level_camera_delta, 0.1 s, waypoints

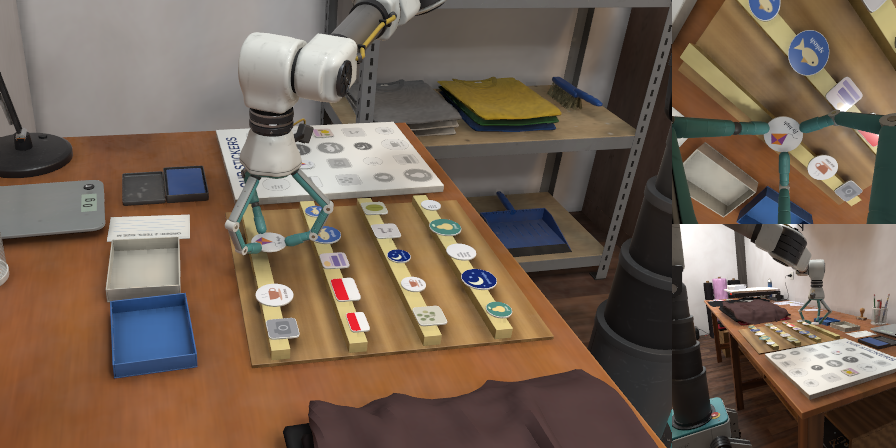R -66 611 955, -1 100 -1, 45 0 -89, 44, tips 0 -28 166, 25 15 167, -24 14 167. Base. Camera 636, 3 50 87, 100 -6 0

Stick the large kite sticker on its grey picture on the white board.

R503493584500500500485t500511495i487492494m513493494 B500500500
